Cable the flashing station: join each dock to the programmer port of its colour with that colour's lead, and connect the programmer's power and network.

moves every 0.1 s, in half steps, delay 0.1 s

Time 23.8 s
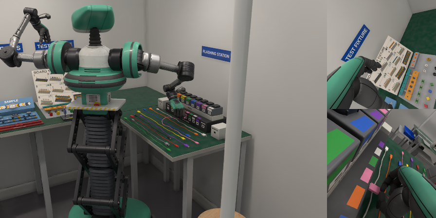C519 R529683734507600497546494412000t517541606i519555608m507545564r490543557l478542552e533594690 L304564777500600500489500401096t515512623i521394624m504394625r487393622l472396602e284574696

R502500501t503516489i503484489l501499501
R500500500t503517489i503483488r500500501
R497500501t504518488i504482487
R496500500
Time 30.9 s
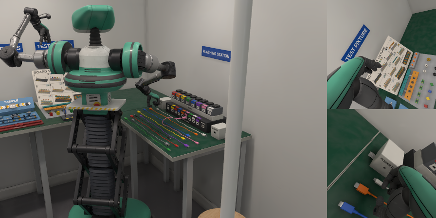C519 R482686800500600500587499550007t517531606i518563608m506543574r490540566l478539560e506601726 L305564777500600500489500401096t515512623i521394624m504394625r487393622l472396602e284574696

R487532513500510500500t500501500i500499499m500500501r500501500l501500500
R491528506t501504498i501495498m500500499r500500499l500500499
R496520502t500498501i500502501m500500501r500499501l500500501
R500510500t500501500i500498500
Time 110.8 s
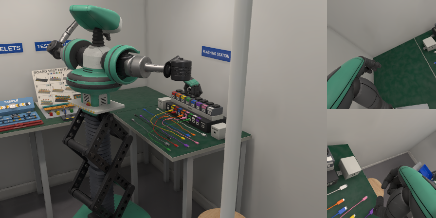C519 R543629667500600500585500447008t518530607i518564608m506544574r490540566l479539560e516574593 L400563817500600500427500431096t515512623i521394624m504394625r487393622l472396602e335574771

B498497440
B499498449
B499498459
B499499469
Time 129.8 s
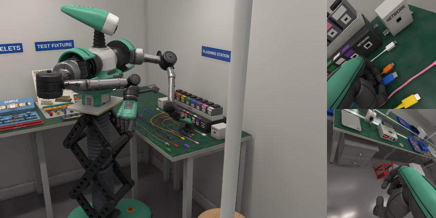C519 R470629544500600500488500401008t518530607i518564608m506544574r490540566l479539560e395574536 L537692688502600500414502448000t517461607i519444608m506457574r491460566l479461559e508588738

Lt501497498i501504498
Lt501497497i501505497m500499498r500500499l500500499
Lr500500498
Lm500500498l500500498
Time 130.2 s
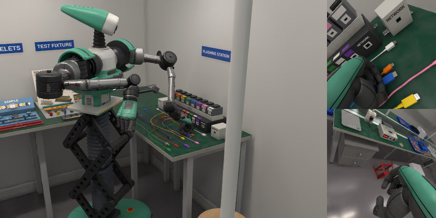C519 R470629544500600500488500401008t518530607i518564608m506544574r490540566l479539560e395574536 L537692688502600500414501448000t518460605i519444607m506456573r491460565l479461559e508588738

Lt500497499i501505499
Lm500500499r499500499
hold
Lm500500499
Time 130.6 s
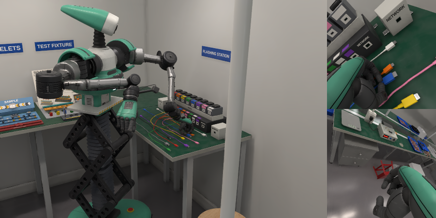C519 R470629544500600500488500401008t518530607i518564608m506544574r490540566l479539560e395574536 L537692688502600500414501448000t518460606i519444608m506456572r490460564l479461557e508588738

L494502498
L494496498
L497482498501496503500
L498466499500488500500
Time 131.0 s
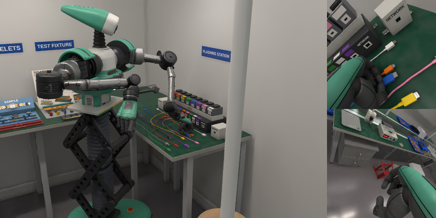C519 R470629544500600500488500401008t518530607i518564608m506544574r490540566l479539560e395574536 L536690687501600500415501447000t518460606i519445608m506457571r490460563l479461557e508587738

L499452502501478498500
L496448507498470499500
L491454518500464500500
L486464529501460498500
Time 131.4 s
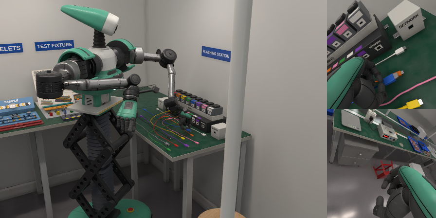C519 R470629544500600500488500401008t518530607i518564608m506544574r490540566l479539560e395574536 L535681689502600499426501432000t518460606i519445608m506457571r490460563l479461557e507584741

L477478543501458498500
L473490554499458497500
L468498560498458499500
L467498562500460500500e482498531
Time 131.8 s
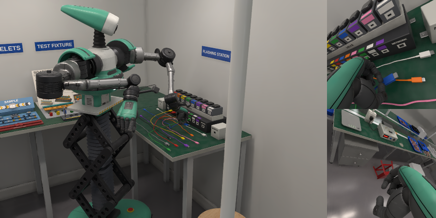C519 R470629544500600500488500401008t518530607i518564608m506544574r490540566l479539560e395574536 L530678699504600499449501414000t518460606i519445608m506457571r490460563l479461557e504584747

L470498561501460498500
L470498561501460498500
L467500562498458499500
L468498560498458499500
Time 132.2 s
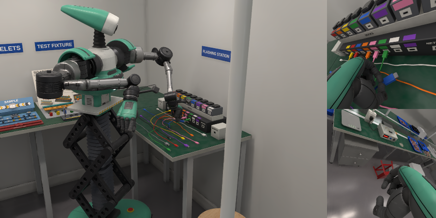C519 R470629544500600500488500401008t518530607i518564608m506544574r490540566l479539560e395574536 L523678713505600499480500402000t518460606i519445608m506457571r490460563l479461557e500583754

L470498561501458498500
L470498561501460498500
L468498560501460498500
L468498560498460499500
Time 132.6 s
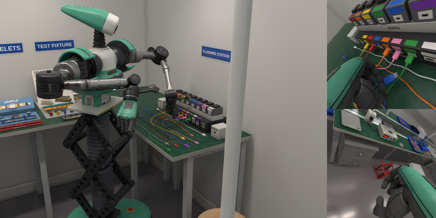C519 R470629544500600500488500401008t518530607i518564608m506544574r490540566l479539560e395574536 L518678724506600501505501400000t518460606i519445608m506457571r490460563l479461557e493583763

L468498560498458499500
L470498561500458500500
L471500560501460498500
L474502559501462498500
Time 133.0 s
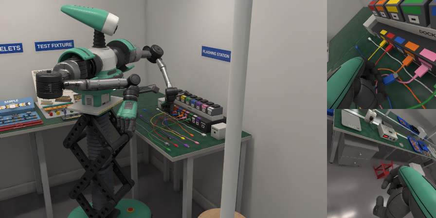C519 R470629544500600500488500401008t518530607i518564608m506544574r490540566l479539560e395574536 L512677737506600502533500406000t518460606i519445608m506457571r490460563l479461557e484582770

L484508554501468498500
L500514548500476500500
L517520537500484500500
L525524528
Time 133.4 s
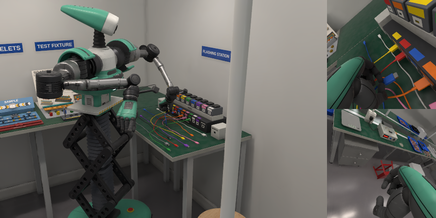C519 R470629544500600500488500401008t518530607i518564608m506544574r490540566l479539560e395574536 L511680747507600503550499413000t518460606i519445608m506457571r490460563l479461557e480581774

L524522518500498500500
L517516514
L510508507
hold
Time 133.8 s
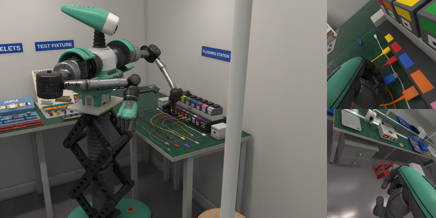C519 R470629544500600500488500401008t518530607i518564608m506544574r490540566l479539560e395574536 L515684750506600503551499414000t518460606i519445608m506457571r490460563l479461557e482582772

hold
hold
L503500499504498500500
L506500502511498502500
L511500502512498503500
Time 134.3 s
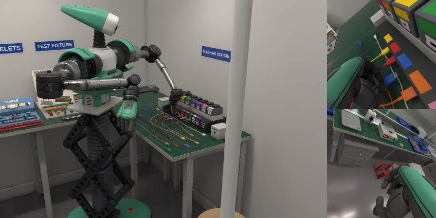C519 R470629544500600500488500401008t518530607i518564608m506544574r490540566l479539560e395574536 L516684750506600507552503414000t518460606i519445608m506457571r490460563l479461557e483583771

L512500503509498504500
L513498506
L510500507
L510500507
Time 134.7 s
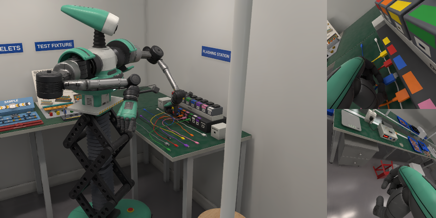C519 R470629544500600500488500401008t518530607i518564608m506544574r490540566l479539560e395574536 L518684751504599510552507415000t518460606i519445608m506457571r490460563l479461557e486583769

L508500505
L508498505
L507498504e504494498
hold
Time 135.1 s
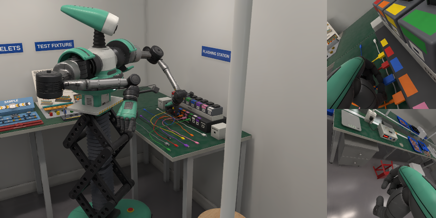C519 R470629544500600500488500401008t518530607i518564608m506544574r490540566l479539560e395574536 L519684752504599510552507415000t517460606i519445608m506457571r490460563l479461557e486583769

Lt501496498i501505497r500499499
hold
Lt502494497i501507496m500500499l500499499
hold
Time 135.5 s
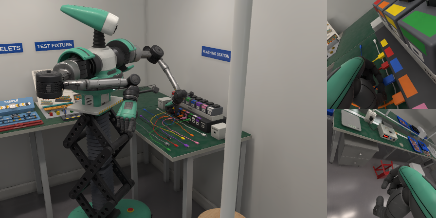C519 R470629544500600500488500401008t518530607i518564608m506544574r490540566l479539560e395574536 L519684752504599510552507415000t517460606i519446608m506457570r490459563l478460557e487583768

L501500498
L497500498t502493496i502508496m500500499r500500499l501500499
L493500496
L493498496t502491495i502509495m500500498r500500498
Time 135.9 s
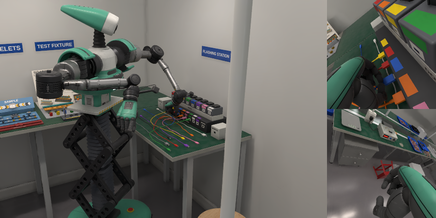C519 R470629544500600500488500401008t518530607i518564608m506544574r490540566l479539560e395574536 L519684751504599510552507415000t518460606i520446608m506456569r490459562l479460556e486583768

Li500510494m500500497r500499498l500499498
L501496498t501489494m500500497r500500497
L506496502t502488493m500500497r500499497l500499498
L508498505m500500497l500499498
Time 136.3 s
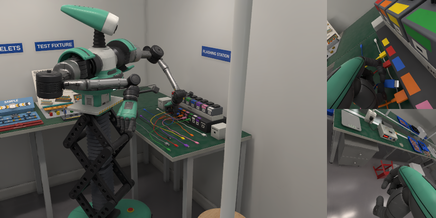C519 R470629544500600500488500401008t518530607i518564608m506544574r490540566l479539560e395574536 L519683751504599510552507415000t516459606i525449607m506456566r490459559l478459554e486583769

L507500504
L505500503m500499498r500499498l500500498
Lt503491495i495506496
Lt503494497i495504498m500499500r500500499l501500500
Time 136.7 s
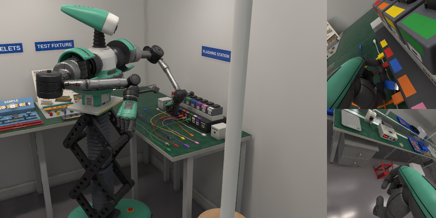C519 R470629544500600500488500401008t518530607i518564608m506544574r490540566l479539560e395574536 L520683752504599510552507415000t514459606i523448608m506456563r490457557l478459551e487583768

Lt504497498i496503498m500500503r500501502l501501502
hold
L502500501i501505497m500501504r500501503l500501503
L505500503t505495498
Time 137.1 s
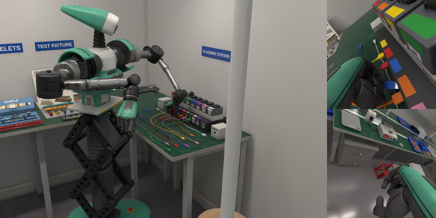C519 R470629544500600500488500401008t518530607i518564608m506544574r490540566l479539560e395574536 L520683752504599510552507415000t513460606i519447608m506456566r490459559l479460554e487583768

L508500503t505494497m500500502r500500502
L512500503t505493497i501506497
L516500505
L516498505t506492496i501507496
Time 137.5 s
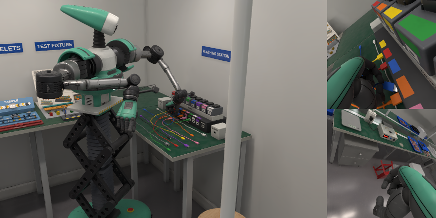C519 R470629544500600500488500401008t518530607i518564608m506544574r490540566l479539560e395574536 L521683752504599510552507415000t512460606i520447608m506456568r490459561l478460555e487583768

L514498504i500508495
Lt507491495
Li501509494
L509500501t508490495i502510494
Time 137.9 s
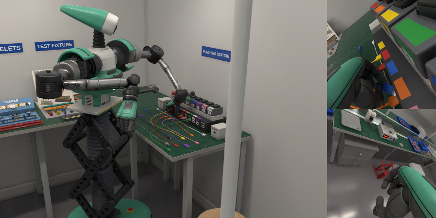C519 R469629544500600500489500401008t518530607i518564608m506544574r490540566l479539560e395574536 L521683753504599511552507415000t511459606i520447608m507456568r490459561l478460555e487583768

hold
Lt506490494i499510494
hold
hold
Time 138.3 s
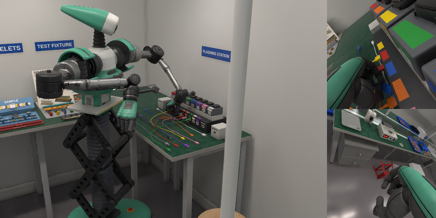C519 R470629544500600500488500401008t518530607i518564608m506544574r490540566l479539560e395574536 L522683753504599511552507415000t511457606i519448608m507456568r490459561l478460555e487583768

Lt508492496i502509495r500500499
L500500496t507496498i501506497r499500500
L495500492
L489500488i501505497m500500502r500500502l501500501
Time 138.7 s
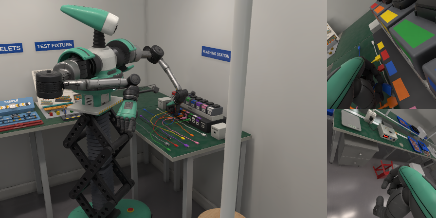C519 R470629544500600500488500401008t518530607i518564608m506544574r490540566l479539560e395574536 L522683753504599510552507415000t511458606i519448608m507456568r490459561l478460555e487583768

L483498486
L478500486l501501501
L477500488
L480500490t507494497i501505497
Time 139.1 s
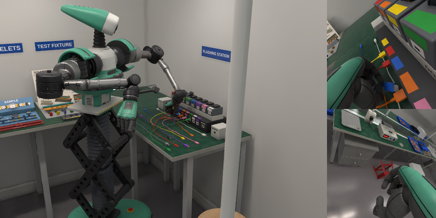C519 R470629544500600500488500401008t518530607i518564608m506544574r490540566l479539560e395574536 L518683750505599510552507415000t511459607i519448608m507456570r490459562l479461556e486583768

L485500493i501506497m500500499r500500499l500499499
Lt507493496i501506496m500500498r500500498
Lt507492496i501507496l500499498
hold
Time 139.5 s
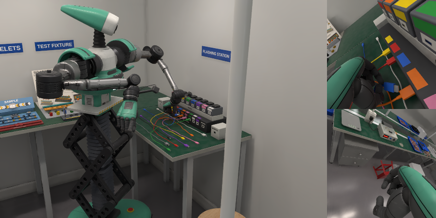C519 R470629544500600500488500401008t518530607i518564608m506544574r490540566l479539560e395574536 L516683749504599510552507415000t511459607i519449608m507456568r490458560l478460554e486583769

Lt507491495i502508495m500500498r500499498
L498498499
L493492496500506500500t507489494i502509494m500500498r500499498l500499498
L487486491500512500500
L479478481499522502500t507488493i502510493m500499498r500500498
L477474469498530503500
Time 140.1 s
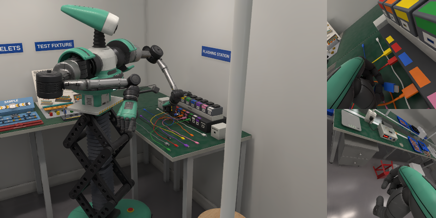C519 R470629544500600500488500401008t518530607i518564608m506544574r490540566l479539560e395574536 L514682748505599510548507412000t511459607i519449608m507456566r490458558l478459553e484582770

L488478456498536503500t508487492i502511492m500499498r500499498l500500499
L503488447498538503500t508486492i502512492
L517498440498540503500t508487492i502511492
L524502437496540502500m500500499e542500465
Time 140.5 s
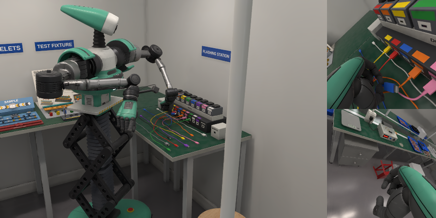C519 R470629544500600500488500401008t518530607i518564608m506544574r490540566l479539560e395574536 L513678739505600508524506403000t512459607i519449608m507455564r490457556l478459552e487582768

L526504434496540502500e541504462
L526502434496538502500e538504463
L525504435498538503500
L528504435498540503500
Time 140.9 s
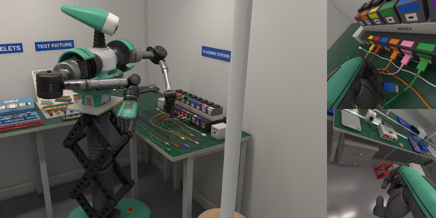C519 R470629544500600500488500401008t518530607i518564608m506544574r490540566l479539560e395574536 L518679725504600504496504400000t511459607i519449608m507455563r490457556l478459551e495583760

L526504434498540503500
L526504434496540502500
L528504435496538502500
L527504436496538502500
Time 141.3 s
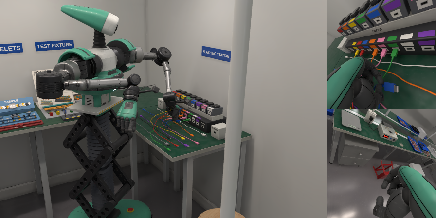C519 R470629544500600500488500401008t518530607i518564608m506544574r490540566l479539560e395574536 L523680711503600502468503405000t511459607i519449608m507455563r490457556l478459551e501584752

L524510441496536502500
L518518450497530501500t508486492i503512492
L513532465499520502500
L507542481499512502500t508487492i503511492l500499499
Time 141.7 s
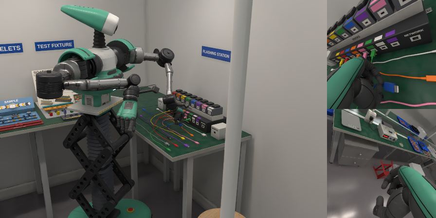C519 R470629544500600500488500401008t518530607i518564608m506544574r490540566l479539560e395574536 L527683699501600500446501416000t511459607i519449608m507455563r490457556l478459551e505586745

L504542493
L500536500t508484490i503513490
L500522500t508485491i503513491
L499512502t508487492i503511492
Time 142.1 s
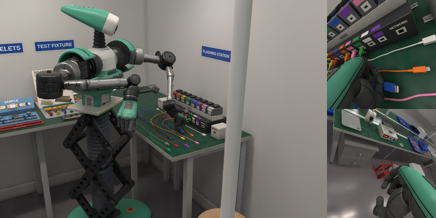C519 R470629544500600500488500401008t518530607i518564608m506544574r490540566l479539560e395574536 L528691698501600500444500417000t511459607i519449608m507455563r490457556l478458551e506590742

L500504500
hold
hold
Lt508486492i503512492
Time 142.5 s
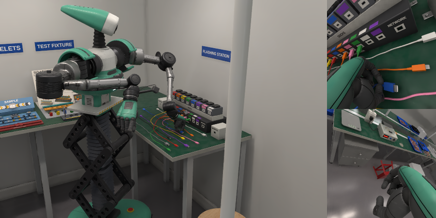C519 R470629544500600500488500401008t518530607i518564608m506544574r490540566l479539560e395574536 L528691698501600500445500417000t511459607i519449608m507455563r490457556l478458551e506590742

Lt508487492i503511492
Lt507489493i502509493m500500501l501501501
Lt507498498i501500497m500499503r499500503l500501501
Lt505508499i499490499m500503507r500504506l501503505
